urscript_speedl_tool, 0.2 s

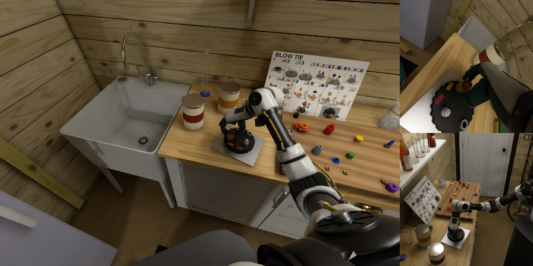R 135 563 504, 1 100 0, -95 1 31, 37, tips 15 21 124, 23 72 125, 6 73 125, -9 40 66, -22 39 59. Base. Head -21 48. Camera 1548, 0 75 67, 100 0 0

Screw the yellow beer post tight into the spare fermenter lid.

speedl(in_tool([-0.002, 0.005, 0.000, -0.02, 0.01, -1.94]), a=5)
rq_move(180)
set_thumb([0.001, 0.019, 0.000])
set_index([0.000, -0.024, 0.000])
set_middle([0.000, -0.023, -0.002])
set_ring([0.000, 0.000, 0.000])
set_little([0.000, 0.000, 0.000])
set_base([0.000, 0.000, 0.00])
set_head([0.00, 0.00])
